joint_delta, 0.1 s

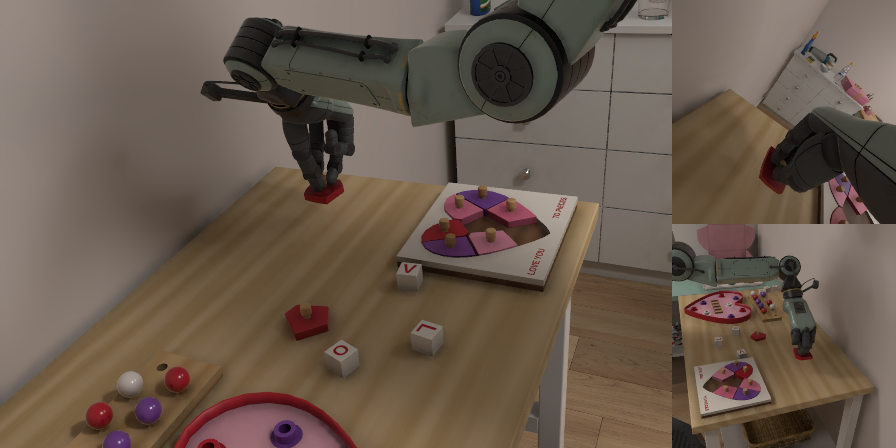R joints -4 24 68 -36 -86 82, 670 -80 85, 0 0 -100, 22 -98 0, 2, tips 19 44 149, 32 64 151, 8 67 150, -13 50 69. Torso joints 781. Base. Camera -21 588 561, 61 -61 -51, -75 -65 -13

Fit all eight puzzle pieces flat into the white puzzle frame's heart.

R519430616522534373498t502509498i499494498m500495498r500500500 B500500500
